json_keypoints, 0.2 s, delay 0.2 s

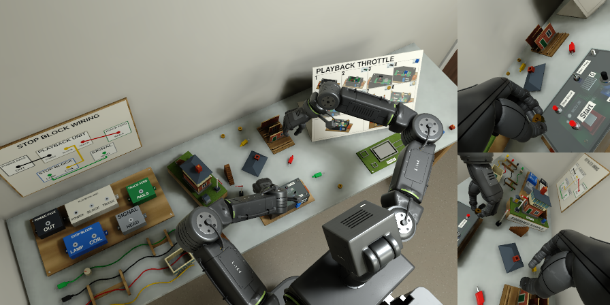R 499 -267 1040, -1 -1 -100, 50 86 -2, 8, tips 13 25 104, 13 54 105, 5 36 63, -8 34 56, -17 33 50. L 416 -88 928, -2 1 -100, -90 44 2, 8, tips 13 -28 105, 19 -50 105, 5 -49 104, -8 -35 48, -18 -34 44. Base. Camera 67 393 2256, 37 -32 -87, -64 -77 2
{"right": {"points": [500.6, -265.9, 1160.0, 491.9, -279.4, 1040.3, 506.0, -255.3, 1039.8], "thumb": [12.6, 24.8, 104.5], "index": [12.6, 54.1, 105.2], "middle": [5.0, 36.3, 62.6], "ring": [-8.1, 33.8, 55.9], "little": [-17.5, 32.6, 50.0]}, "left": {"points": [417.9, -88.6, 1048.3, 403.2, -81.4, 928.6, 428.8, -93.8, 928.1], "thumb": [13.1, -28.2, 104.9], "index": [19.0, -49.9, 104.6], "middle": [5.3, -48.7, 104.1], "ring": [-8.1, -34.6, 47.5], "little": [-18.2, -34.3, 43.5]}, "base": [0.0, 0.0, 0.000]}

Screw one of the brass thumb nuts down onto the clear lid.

{"right": {"points": [501.7, -265.9, 1159.5, 492.8, -279.5, 1039.8, 506.9, -255.4, 1039.3], "thumb": [12.7, 24.8, 104.5], "index": [12.3, 54.0, 105.3], "middle": [4.9, 36.2, 62.4], "ring": [-8.2, 33.8, 55.3], "little": [-17.9, 32.5, 49.4]}, "left": {"points": [417.6, -88.6, 1047.3, 413.7, -78.4, 927.4, 419.3, -97.7, 927.2], "thumb": [11.2, -41.7, 100.7], "index": [18.7, -48.0, 104.0], "middle": [5.3, -46.4, 103.5], "ring": [-9.1, -35.9, 46.4], "little": [-18.3, -35.5, 42.4]}, "base": [0.0, -0.1, 0.000]}
